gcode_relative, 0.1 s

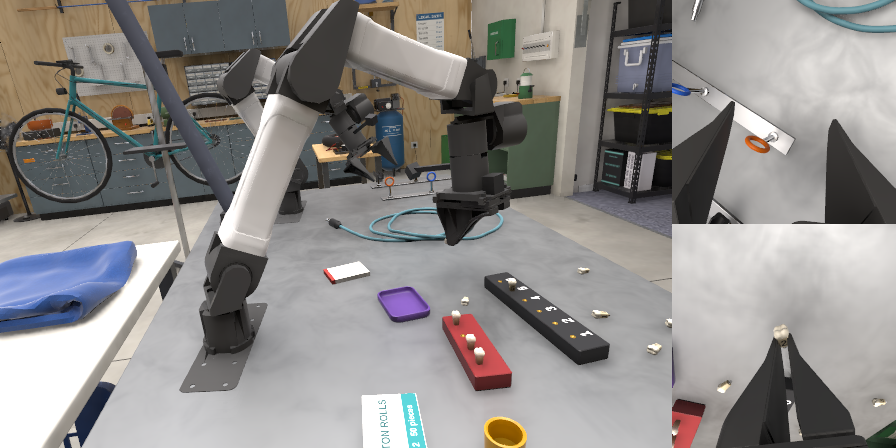R 406 -110 53, 7 -7 -100, 74 68 0, 7. L 318 302 95, 53 -22 -82, -81 -42 -41, 75. Camera 257 -786 326, -7 94 -32, 100 4 -9

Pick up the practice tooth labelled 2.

T1 G91 G1 X-11.4 Y13.2 Z13.9 A0.5 B-1.7 C7.6 S3.2
